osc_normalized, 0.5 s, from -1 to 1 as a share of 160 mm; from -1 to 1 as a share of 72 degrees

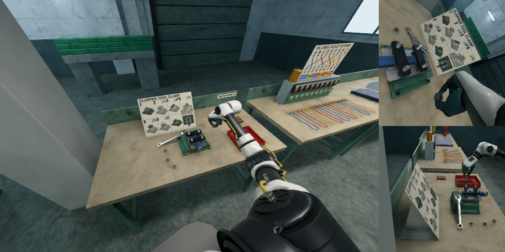R 531 -545 1018, 7 -24 -97, 95 32 0, 5, tips 15 33 124, 16 61 125, 6 45 63, -10 42 56, -22 42 51. Base. Camera 63 -52 1568, 65 -41 -65, -53 -85 0

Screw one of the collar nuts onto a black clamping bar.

[0.191, 0.567, 0.087, -0.001, -0.003, 0.066, 1.00, 0.000, 0.000, 0.000, 0.000, 0.000, 0.000, 0.000, 0.000, 0.000, -0.006, 0.007, -0.006, 0.000, 0.000, 0.000, 0.000, 0.000, 0.000]
